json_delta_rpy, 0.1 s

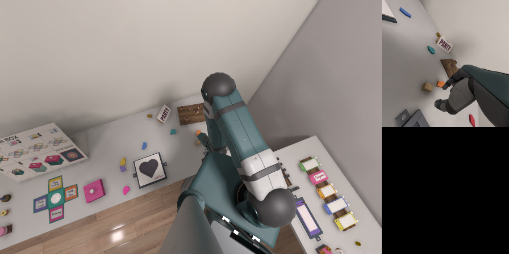R 253 266 71, 17 -4 -98, 42 91 4, 18, tips 15 24 124, 15 70 125, 6 44 74. Base. Head 31 69. Camera -12 202 984, 31 18 -93, 51 -86 0

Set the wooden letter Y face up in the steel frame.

{"arm": {"position": {"x": -1.9, "y": 6.3, "z": -4.6}, "rotation": {"roll": -0.7, "pitch": -0.1, "yaw": 1.4}, "grip": 0.20}}
